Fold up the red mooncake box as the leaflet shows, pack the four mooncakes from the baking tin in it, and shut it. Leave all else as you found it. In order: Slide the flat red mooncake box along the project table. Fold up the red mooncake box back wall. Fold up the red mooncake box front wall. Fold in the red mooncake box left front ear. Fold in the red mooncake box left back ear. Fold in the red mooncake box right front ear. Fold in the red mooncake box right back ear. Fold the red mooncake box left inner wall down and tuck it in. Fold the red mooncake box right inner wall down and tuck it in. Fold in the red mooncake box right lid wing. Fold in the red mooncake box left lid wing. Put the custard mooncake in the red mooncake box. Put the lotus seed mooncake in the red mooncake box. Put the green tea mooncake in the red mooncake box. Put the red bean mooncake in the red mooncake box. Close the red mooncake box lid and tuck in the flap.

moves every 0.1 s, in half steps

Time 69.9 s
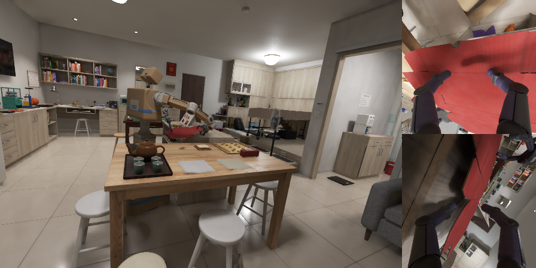C512 R503588699449541575445417507048t500467646i500532647e482525632 L425598719537591481483527595072t500545646i500456647e379508777

R456502540497496504500i500499500
R456502540497496504500i500499500
R457502542497496504500t500501500 Lt500501500
R459500538499496503500t500501500
R472498524498496501500 Le495528512
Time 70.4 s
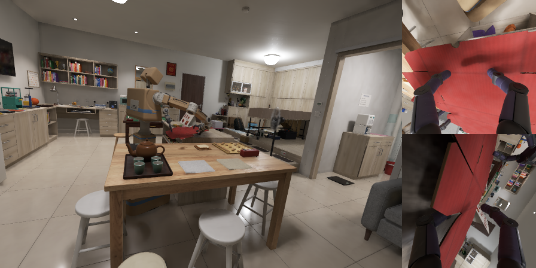C512 R492589710444540573447415506046t500468646i500531647e482526633 L425598719537591481483527595072t500544646i500456647e379508777

Le490558519
R496496502 Le486578519
Le483584511
Le482580505
L498492501e488554500
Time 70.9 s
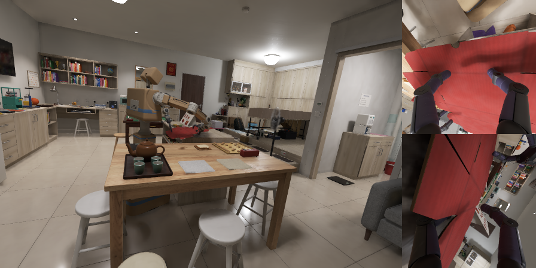C512 R491589711444541572447415506046t500469646i500531647e482525634 L425598719537591481484527595072t500545646i500456647e376525780

L498476501t500501500e498506501
L504464503503500494500t500502500e507470501
L515464506510500485500t500501500e511466494
L526476511515500478500t500499500e510476490
Rt500501500 L536488515520502473500t500499500e508492486
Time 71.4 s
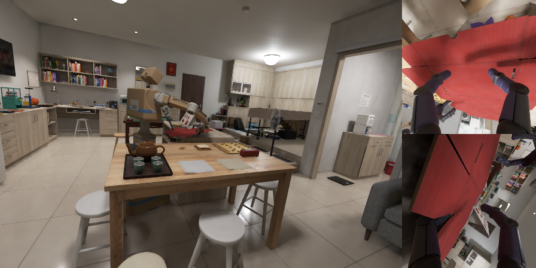C512 R491589711444541572447415506046t500469646i500531647e482526634 L429592721545588486486523596073t500546646i500456647e377522779

L537494518520502471500e505504488
L537496518522502470500e502516487
R496496500503502496500t500503499i500496499 L536498516522500470500
R495498498505504493500t500506499i500491498 L539498517522500470500
R494500497508506489500t500509498i500486497 L533506514520502473500
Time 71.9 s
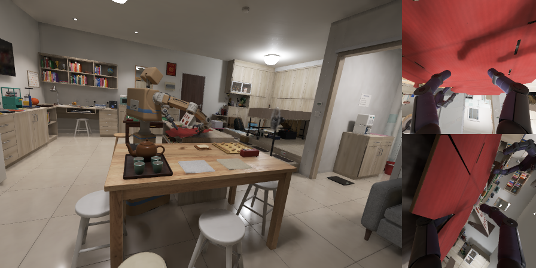C512 R491590711445541573445416506040t500471646i500528646e482526632 L440591726566575501491507599073t500545646i500456647e378524776

R495500496511506487500t500510497i500486496 L523520513515502478500
R496498497511506487500t500499501i500504502 L511530508508500486500
R495498498509506488500t500495502 L503530505
R495498498509506488500i500508503 L498528501
R495498498511506487500t500498501 L497528499e496518500
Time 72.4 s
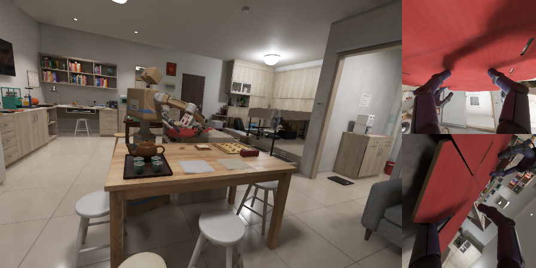C512 R491590710453540579437422502036t500472646i500525647e480527624 L445597728574567506492500600073t500545646i500456647e378528775

R496498497508504489500 L495528498e492524502
R497494499503502494500t500504500 L493522499i500499500e495516503
Rt500506499 Le497508499
Rt500508499
Rt500508498 Lt500498501
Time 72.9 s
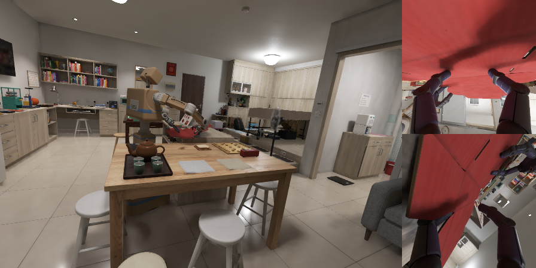C512 R490591710457539582433426501040t500469647i500526647e479527622 L445599728575565507491500600073t500546646i500456646e377530775

Rt500508498 Li500498501
R498494501t500508498 L493518499
hold
Rt500508498
hold
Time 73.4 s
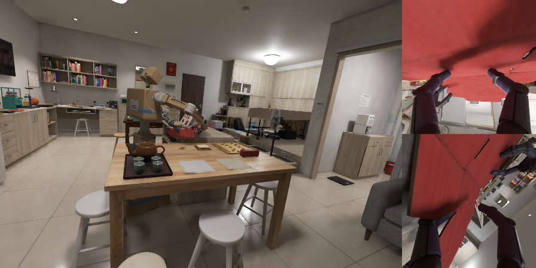C512 R490591710458539582433426501037t500472647i500526647e479527622 L445599728575565507491500600073t500545646i500456646e377530776

hold
Rt500507498
Rt500507498 Li500498502
R494490497508500493500t500505499i500499500 Lt500498501
R486484492518496483500
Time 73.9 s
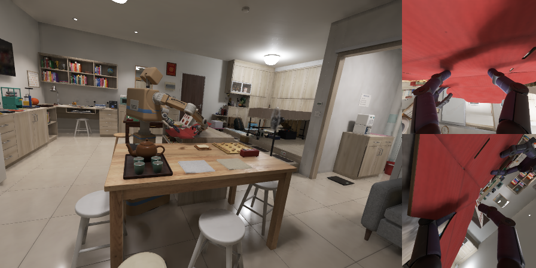C512 R490590710458538582432427499036t500473646i500526647e478527621 L445599728575565507491500600073t500545646i500456647e377530776

R481480486523494476500t500504499i500496499
R478482485525494470500t500508498i500491498
R479484487523492471500t500512497i500486496 Lt500498500i500497501
R479486487523490471500t500514496i500486495
R479488487522492470500t500509497i500495498
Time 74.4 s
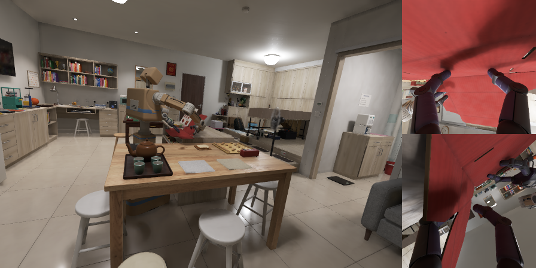C512 R486587707461530587417447481021t500476646i500513643e476527614 L445599728576565506492500600073t500545646i500456647e377530776

R477490487519494469500t500501500i500510503
R477490487518494467500t500501500i500511504
R477492487517494465500t500503500
R475492488515496464500t500504499i500498500 Lt500498500i500497500
R473494488515498464500t500509497i500489497
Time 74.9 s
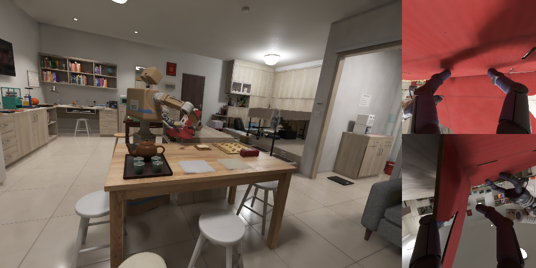C512 R481585705465528590407478470031t500473647i500521646e473525608 L445599728575565506492500600073t500545646i500456647e377530776

R473498488513498465500t500514495i500483494
R473500488512498464500t500518494i500479492 Li500497501
R473502488512496464500t500509497i500494498
R472504486512496464500t500499502i500514506
R473508488512496464500t500497503
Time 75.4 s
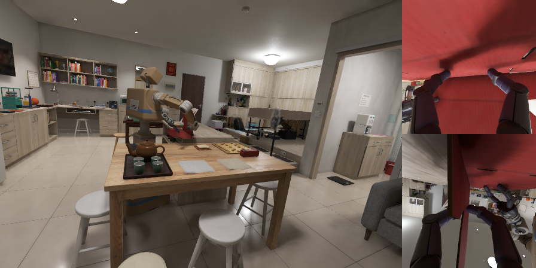C512 R475585702472527592406513468008t500481645i500506642e470523603 L445599728575565506492500600073t500545646i500456646e377530776

R474510487510498465500t500498503i500514505
R475512488510498465500t500503500i500505501 L495518498
R474514489510496465500i500501500
R474516489507494464500t500507498i500499500
R474518489505492463500t500507498
